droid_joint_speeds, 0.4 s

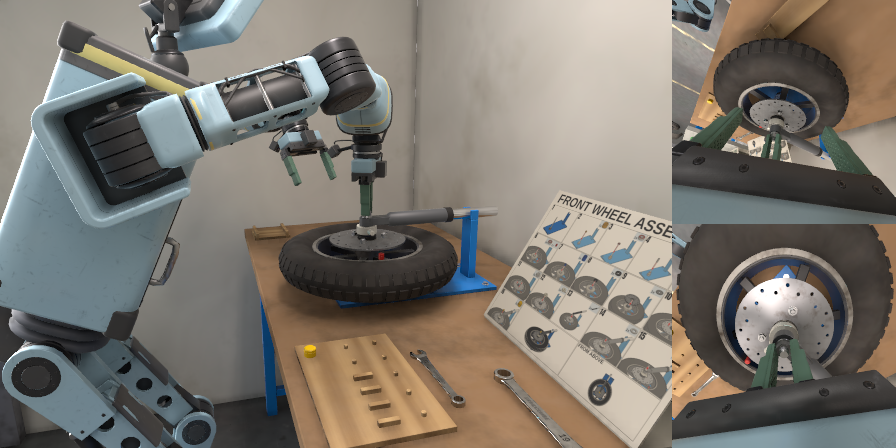R joints 134 -3 -114 73 117 -73 98, 513 60 202, 0 0 -100, 50 87 0, 18. L joints 112 71 -77 130 97 -68 -2, 427 218 260, 24 -44 -86, 88 48 0, 110. Torso joints 419. Base. Camera 158 -994 449, 25 94 -25, 97 -26 -2

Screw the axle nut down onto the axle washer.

[0.15, -0.08, -0.24, -0.01, 0.28, 0.16, 1.82, 1.00, 0.00, 0.00, 0.00, 0.00, 0.00, 0.00, 0.00, 0.00, 0.000, 0.000, 0.000, 0.000]
